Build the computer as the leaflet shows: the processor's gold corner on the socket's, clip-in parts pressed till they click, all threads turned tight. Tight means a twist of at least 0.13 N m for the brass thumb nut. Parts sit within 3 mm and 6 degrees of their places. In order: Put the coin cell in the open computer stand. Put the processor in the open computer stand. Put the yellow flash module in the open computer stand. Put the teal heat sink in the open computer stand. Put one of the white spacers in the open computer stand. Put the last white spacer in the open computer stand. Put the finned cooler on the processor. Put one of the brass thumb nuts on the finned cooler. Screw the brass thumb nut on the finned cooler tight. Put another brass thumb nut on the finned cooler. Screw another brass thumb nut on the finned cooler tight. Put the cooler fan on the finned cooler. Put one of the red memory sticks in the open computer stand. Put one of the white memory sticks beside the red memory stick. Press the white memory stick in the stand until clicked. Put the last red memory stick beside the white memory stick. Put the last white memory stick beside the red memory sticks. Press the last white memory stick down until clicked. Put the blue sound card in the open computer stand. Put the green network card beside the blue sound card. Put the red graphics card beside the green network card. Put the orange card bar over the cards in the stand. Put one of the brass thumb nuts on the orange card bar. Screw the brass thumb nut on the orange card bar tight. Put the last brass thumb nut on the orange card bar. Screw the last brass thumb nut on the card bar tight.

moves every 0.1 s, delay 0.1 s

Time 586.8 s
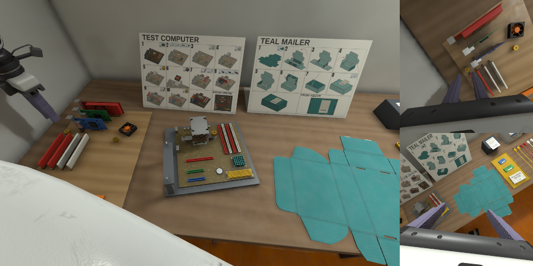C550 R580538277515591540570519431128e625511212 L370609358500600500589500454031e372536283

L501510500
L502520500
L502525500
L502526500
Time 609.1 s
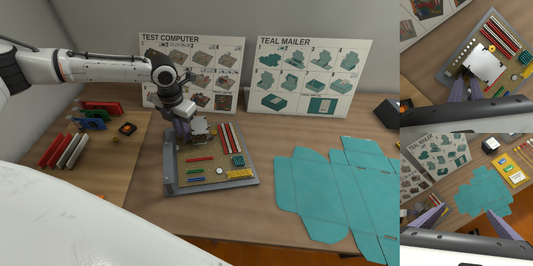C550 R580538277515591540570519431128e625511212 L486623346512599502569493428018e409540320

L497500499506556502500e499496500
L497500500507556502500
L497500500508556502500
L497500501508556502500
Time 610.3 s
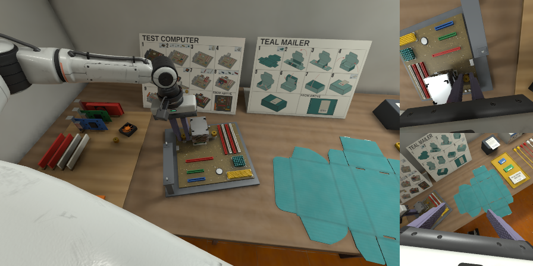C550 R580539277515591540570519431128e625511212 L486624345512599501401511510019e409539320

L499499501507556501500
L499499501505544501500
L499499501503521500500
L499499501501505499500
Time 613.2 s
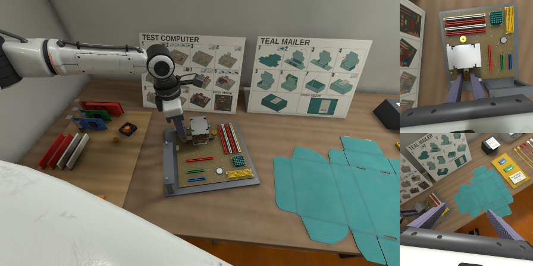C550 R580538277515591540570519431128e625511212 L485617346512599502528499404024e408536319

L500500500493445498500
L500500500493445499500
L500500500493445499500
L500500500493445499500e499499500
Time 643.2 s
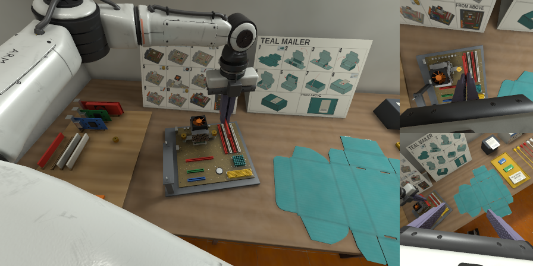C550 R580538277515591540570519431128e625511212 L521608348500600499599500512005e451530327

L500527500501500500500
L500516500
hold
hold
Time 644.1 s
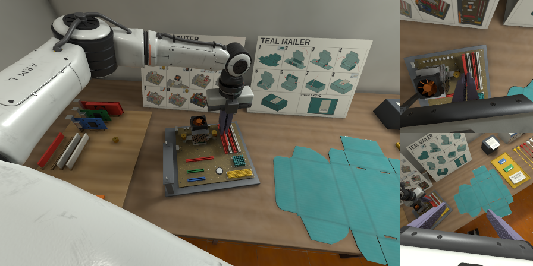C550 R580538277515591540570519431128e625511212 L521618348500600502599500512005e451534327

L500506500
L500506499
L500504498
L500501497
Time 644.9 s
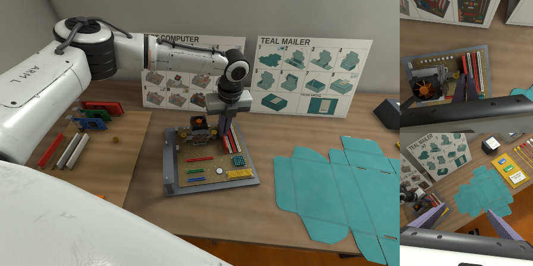C550 R580538277515591540570519431128e625511212 L521621348500600502599499512005e451535327

L500504500499501500500
L500503500
hold
hold
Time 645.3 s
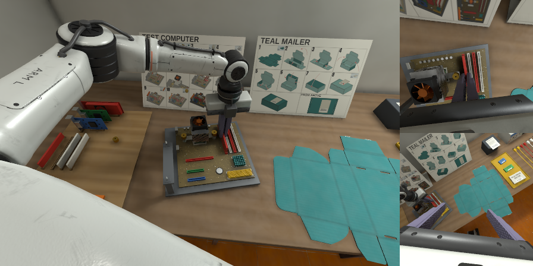C550 R580538277515591540570519431128e625511212 L521622348500600500599499512005e451537327

hold
L500505500
L500507500
L500510500
L500513500
L499516500e503504500
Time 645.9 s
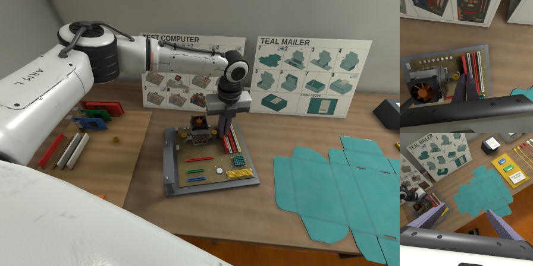C549 R580538277515591540570519431128e625511212 L522623349500600501599500512005e452537327

L499518500
L500518500
hold
L499513500
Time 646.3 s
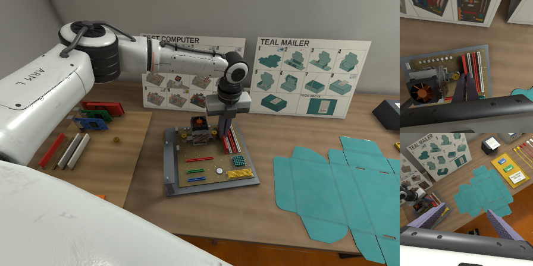C549 R580538277515590540570519431128e626511213 L522623349500600501599500512005e452537328

L499508500
L500503500
L500498500
L500497500
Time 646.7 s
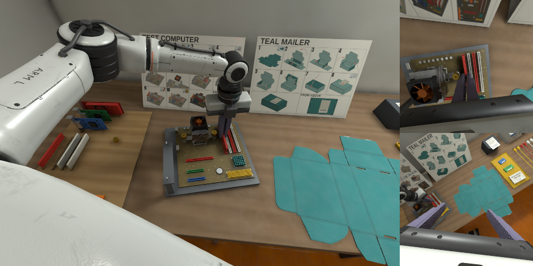C550 R580538277515591540570519431128e625511212 L521623348500600501599500512005e451536327

hold
hold
L500497500499500500510
L500497500499500500507
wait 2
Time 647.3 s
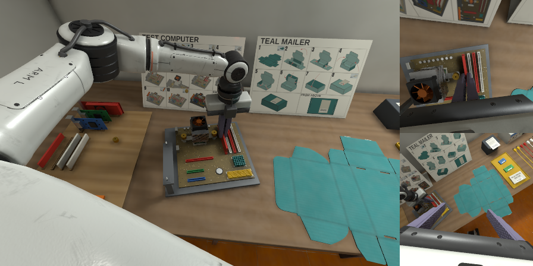C550 R580538277515591540570519431128e625511212 L521623348500600500599500512005e451536327

L499500499
hold
L500493499
L500477500
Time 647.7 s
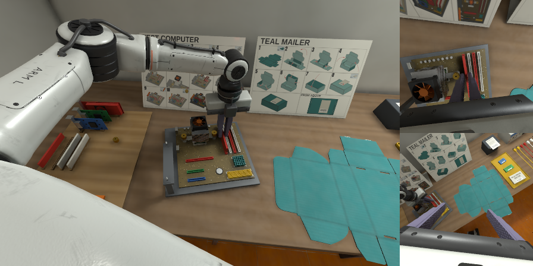C550 R580538277515591540570519431128e625511212 L521622348500600500599500512012e451536327

L498462500
L495454499e491474499
L487457498500501500509
L476466497
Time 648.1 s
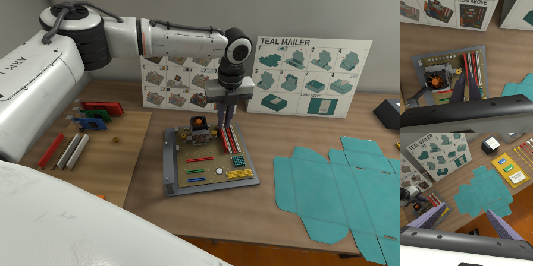C550 R580538277515591540570519431128e625511212 L520605348501600500599499512012e446526327

L465478496500501501500
L455488495500502501500
L447495494499502500500
L443499494499502500500e445500488
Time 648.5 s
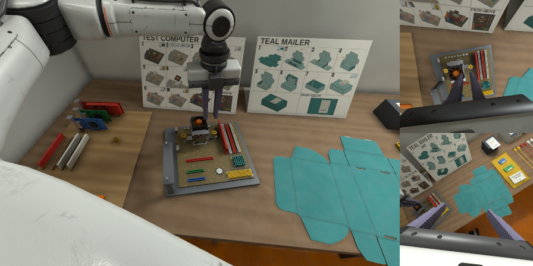C550 R580538277515591540570519431128e625511212 L503597346500600501600500510021e427523325

L443500494499502501500e447500484
L443501493499503501500e450504481
L442501493e449505476
L442501494500502501500
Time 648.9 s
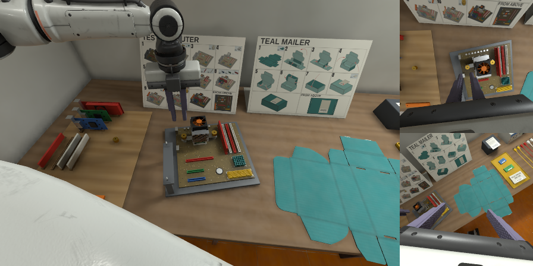C550 R580538277515591540570519431128e625511212 L478597343501600500600499506021e404525316

L442500494500502501500
L443500493499502501500
L443500493499502501500
L442501493500503500500
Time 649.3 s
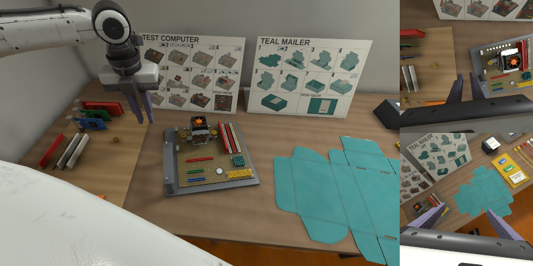C550 R580538277515591540570519431128e625511212 L453597341501600500600499503021e385530302

L442500494
L442500494500502501500
L443500494499502501500
L443501493499502501500
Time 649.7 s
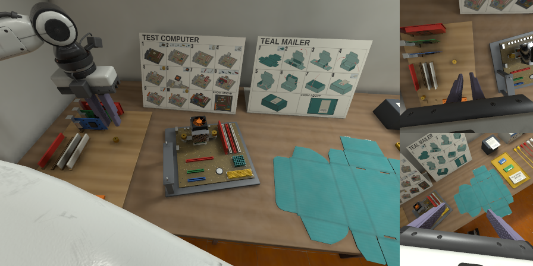C550 R580538277515591540570519431128e625511212 L431597339501600500600499500021e375534288

L444502493500502501500e487514464
L446504494500502501500e490515468
L453509495500502501500
L464517496500502501500
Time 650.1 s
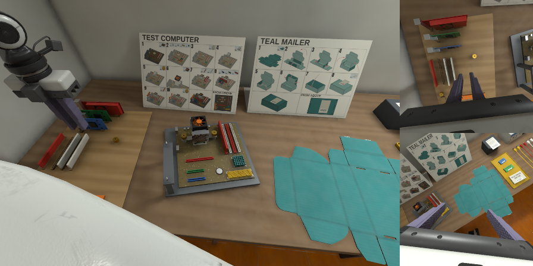C550 R580538277515591540570519431128e625511212 L404598336501600500600499497021e367542269

L476525497
L486531499
L493533500
L497531500
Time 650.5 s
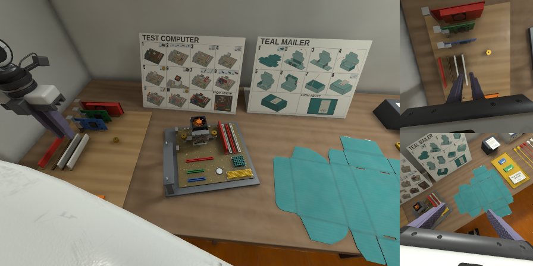C550 R580538277515591540570519431128e625511212 L394610335501600500600499495021e366542265

L499523500
L500510500
hold
hold
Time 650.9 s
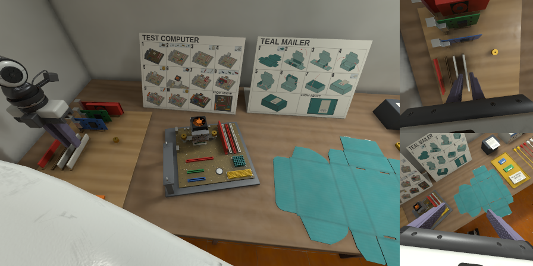C550 R580538277515591540570519431128e625511212 L394617335500600500600500495021e366542265

hold
L502509500
L504517501
L503520501e501500505
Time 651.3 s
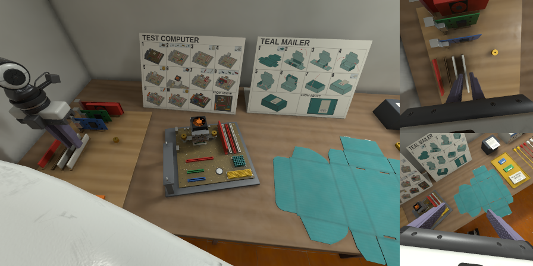C550 R580538277515591540570519431128e625511212 L395621335500600500600500495021e367541266

L502517501e501502504
L500509500
L500502500
hold
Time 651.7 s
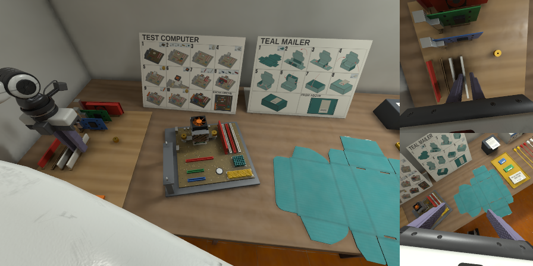C550 R580538277515591540570519431128e625511212 L395625335500600500600500495021e367542267

L500500500500500500479
hold
hold
hold
hold
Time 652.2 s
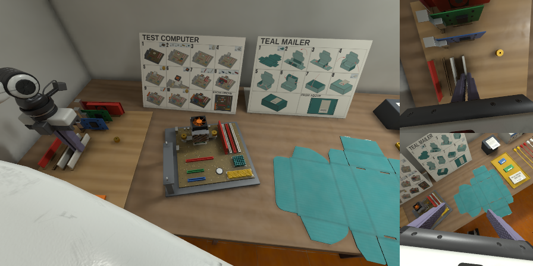C550 R580538277515591540570519431128e625511212 L395625335500600500600500495005e367542267

L501501500
L501499500
L501488500
L501478500
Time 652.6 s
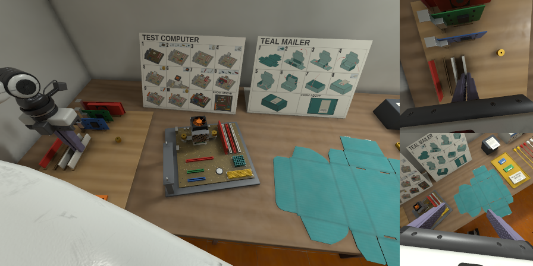C550 R580538277515591540570518431128e625511212 L395623335500600500600500496005e367542267

L501482500
hold
hold
hold
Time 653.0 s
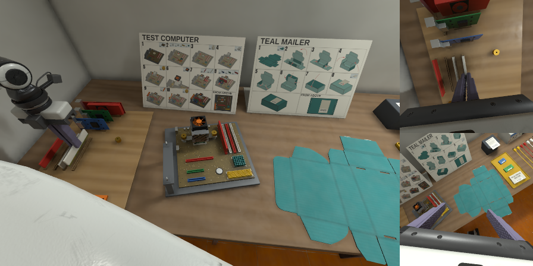C550 R580538277515591540570519431128e625511212 L395619335500600500600500495005e367542266

L500485500
L500468500
L503458500500502500500
L509456500500506500500e502502507
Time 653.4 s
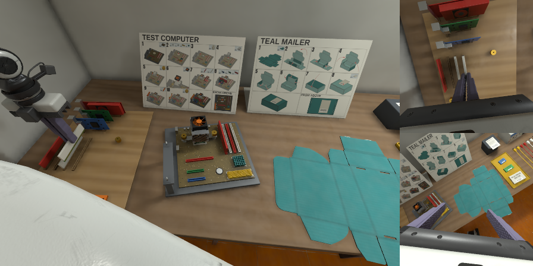C550 R580538277515591540570519431128e625511212 L396607335500600500600500494005e366542265

L518462502500512500500
L528471503499518500500
L540483504499525500500
L549492506499531499500
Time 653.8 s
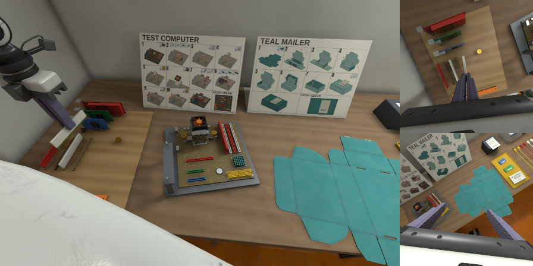C550 R580538277515591540570518431128e625511212 L407594336500600500595500468005e368540273

L554499506499535499500
L556501506500536499500
L557500505500536499500
L557500505499536499500
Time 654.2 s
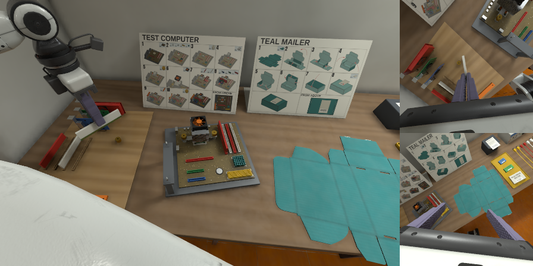C550 R580538277515591540570518431128e625511212 L431594338500600499565499424005e376534289

L556500506499536499500e529484540
L556500507499536499500e533484539
L556499506499537499500e538486538
L556500506499537499500e541488535
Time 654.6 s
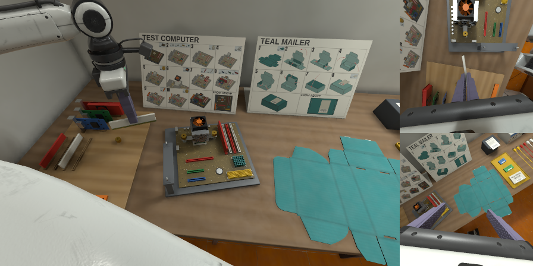C550 R580538277515591540570518431128e625511212 L456594340499600496515496401005e391527307

L556500507500536499500
L556500506500536499500
L556500506499536499500
L556500506499536500500
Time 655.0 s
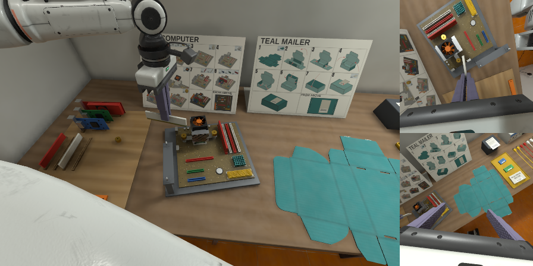C550 R580538277515591540570518431128e625511212 L480594343497600495461494408005e412524320

L556500506500537500500e556496518
L556500506500537500500e556497513
L555500507500536500500e555499508
L554501507500535500500
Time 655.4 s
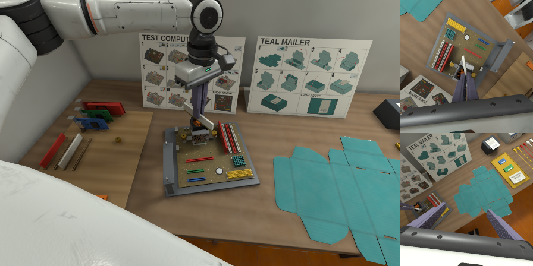C550 R580538277515591540570518431128e625511212 L505594345494600496418493443005e437523326

L549506507500532499500
L541512506500528499500
L529520505501520500500
L519526504501513500500
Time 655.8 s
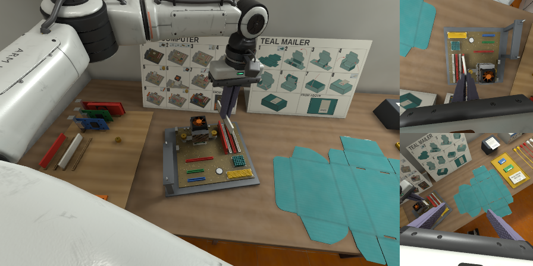C550 R580538277515591540570518431128e625511212 L523599347492600498402492480005e457528326

L510533503501507500500
L505537502501504499500e507516500
L501535501
L500527500
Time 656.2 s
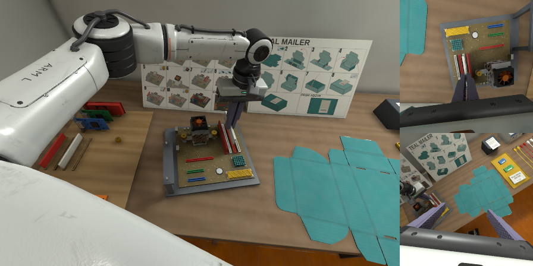C550 R580538277515591540570519431128e625511212 L526614348493600499401493488005e461535325

L499516500
hold
hold
hold
hold
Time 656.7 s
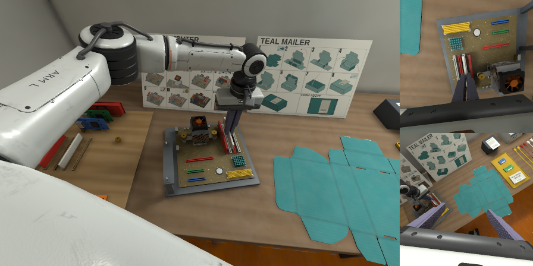C550 R580538277515591540570519431128e625511212 L526618348493600500401493488005e461537325

L501502501501500501500
L501505501502500501500
L500505500502500500500
L498504500
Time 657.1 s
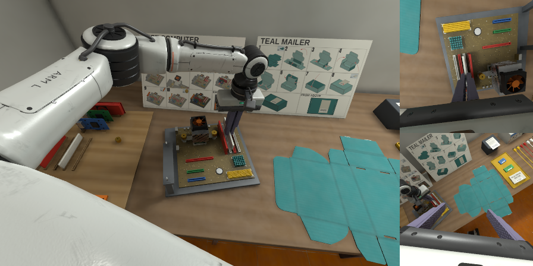C550 R580538277515591540570519431128e625511212 L526620348492600502401493488005e461537325

L498504501
L499504500
L500502498
L501501496
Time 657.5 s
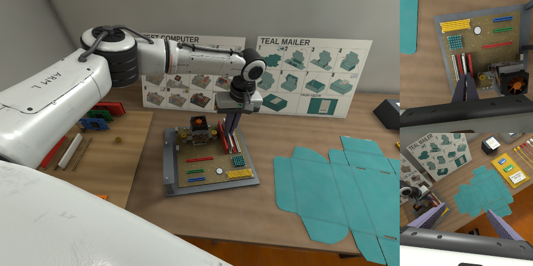C550 R580538277515591540570519431128e625511212 L526621348492600502401493488005e461538325

L500501497
L500502500498500500500
L500503500497500500500
L500502500498499500500
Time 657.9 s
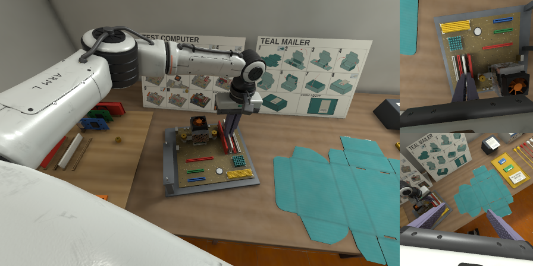C550 R580538277515591540570519431128e625511212 L526622348492600500401493488005e461538325

L501501501499500500500
hold
hold
L502500501500500499510
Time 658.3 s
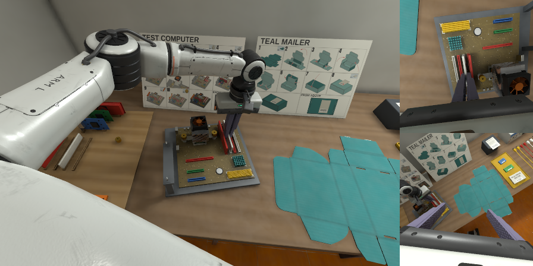C550 R580538277515591540570519431128e625511212 L526622348492600499401492487005e462539325

L503500501500500499506
hold
L503499501
L500495500
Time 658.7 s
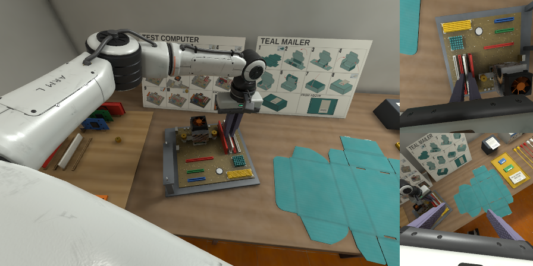C550 R580538277515591540570519431128e625511212 L526622348492600498401492487011e462539325

L500491500
L500489500
L500490500
L498494501500500497500
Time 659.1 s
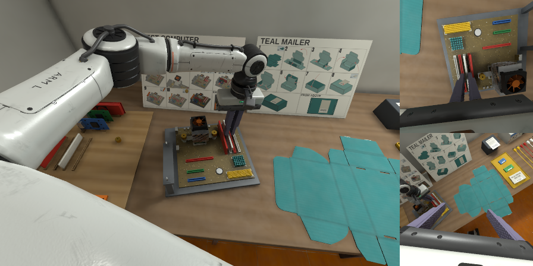C550 R580538277515591540570519431128e625511212 L527618348493600499401493488011e461537325

L496498501501500493500e479496505
L496500501
L498500500500500498500
hold
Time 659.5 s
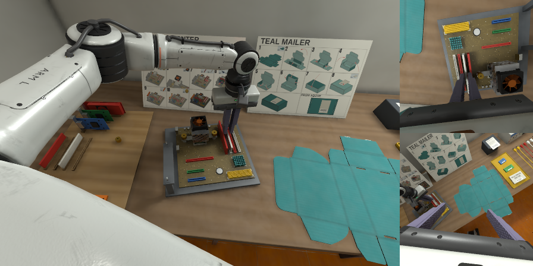C550 R580538277515591540570519431128e625511212 L525618348499600500401499487011e456536326

L501501500500500500489
hold
L500500500
hold
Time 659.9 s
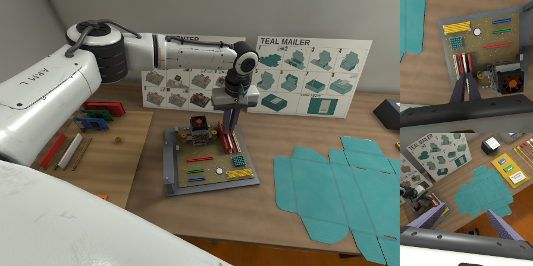C550 R580538277515591540570519431128e625511212 L526618348500600500401500487011e455537326

hold
hold
hold
L500502500
L500504500
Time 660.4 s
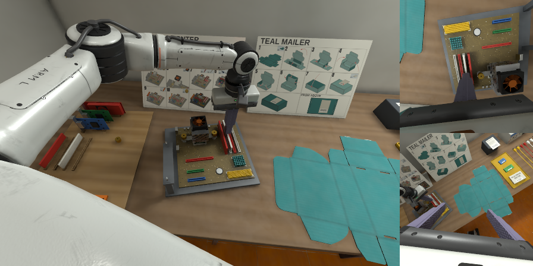C550 R580538277515591540570519431128e625511212 L525618348500600500401500487000e455536326

L500505500
L500505500
hold
hold
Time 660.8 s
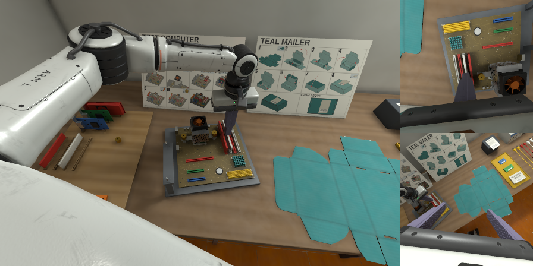C550 R580538277515591540570519431128e625511212 L526619348500600500401500487000e456537326

hold
L500504500
L500507500
L499510500
L499513500
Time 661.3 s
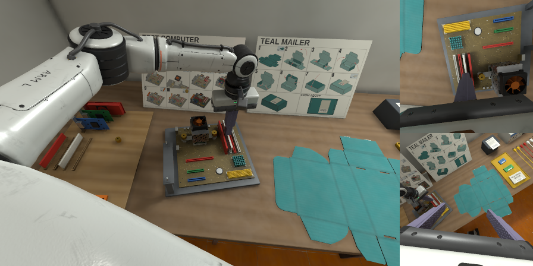C550 R580538277515591540570519431128e625511212 L526620349500600500401500487000e456538327

L498516500
L498519499
hold
hold
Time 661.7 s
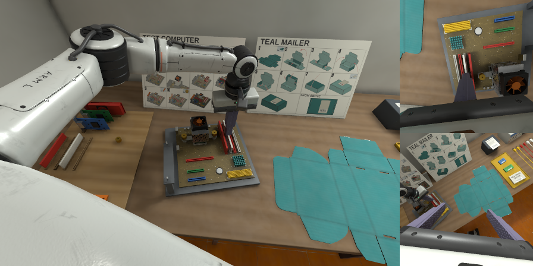C549 R580538277515591540570519431128e626511213 L526620349500600500401500487000e456538327

L498514499
L498510499
L498506499
L498502500
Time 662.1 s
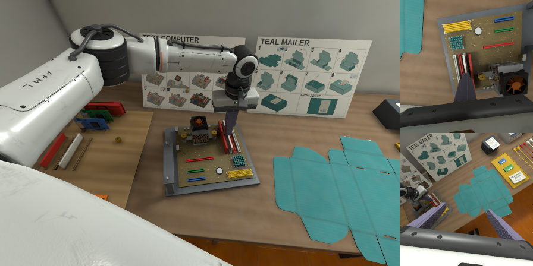C550 R580538277515591540570519431128e625511212 L526620349500600500401500487000e456538326

hold
hold
L500486500
Re500500500 L499469500e496482501
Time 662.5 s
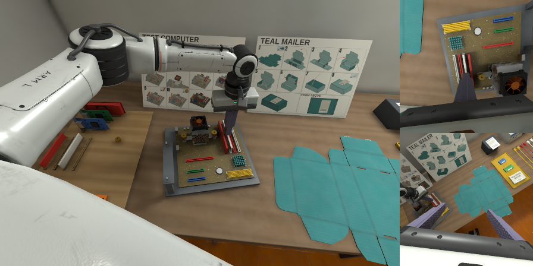C550 R580538277515591540570519431128e625511212 L525619348499600500401499487000e455537326

L495458500500497500500e493476501
L489457498500493500521e487478501
L478465498500488500500e476481501
L466476497499482500500e465484500
